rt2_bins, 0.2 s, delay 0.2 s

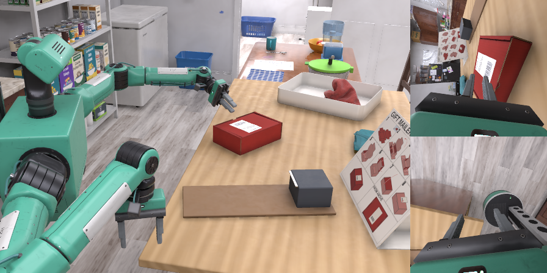R 327 -405 164, 0 0 -100, -100 -8 0, 72. L 704 486 130, 51 -76 -41, -23 33 -91, 19. Base. Camera 355 -1291 838, 12 90 -42, 99 -13 1

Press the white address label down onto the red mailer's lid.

0 128 128 128 128 128 128 89 135 121 128 153 145 129 194 128 128 128
